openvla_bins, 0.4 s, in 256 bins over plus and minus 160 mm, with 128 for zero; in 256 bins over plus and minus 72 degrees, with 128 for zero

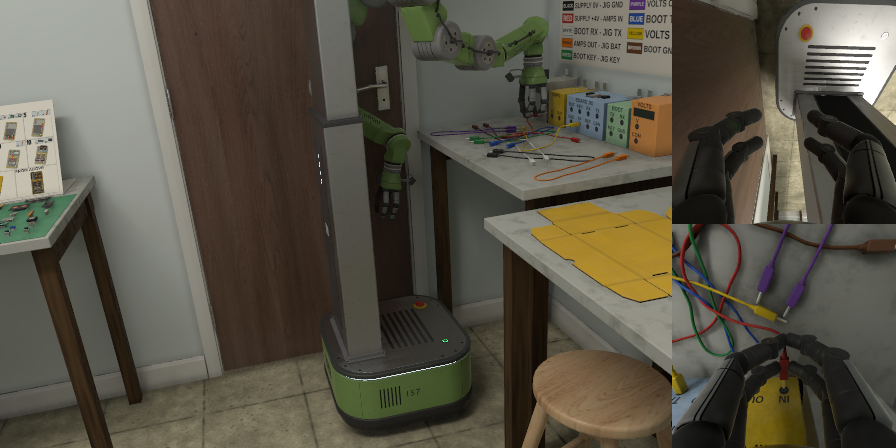R 638 -361 1941, 9 94 34, -19 -32 93, 0, tips 18 -1 147, 18 8 147, -18 10 146, -18 -11 145. L 169 -38 2078, -14 94 30, 19 33 -93, 50, tips 18 33 146, 18 -33 146, -18 -33 146, -18 33 146. Base. Camera 1305, -10 -93 -35

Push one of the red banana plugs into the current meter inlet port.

129 128 128 128 128 128 0 128 128 128 128 128 128 128 128 128 128 128 128 128 128 128 128 128 128 102 128 128 128 128 128 128 128 128 128 128 128 128 128 128 128
